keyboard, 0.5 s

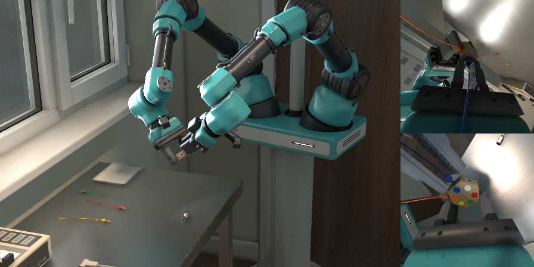R -73 715 1810, 53 77 -35, -80 33 -49, 45. L -48 667 1768, -63 65 42, -17 41 -89, 15. Camera 1611, -1 34 94, 100 2 0

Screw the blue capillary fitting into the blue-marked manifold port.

R> x10 L> d3 f9 s8 i36 q37 l25
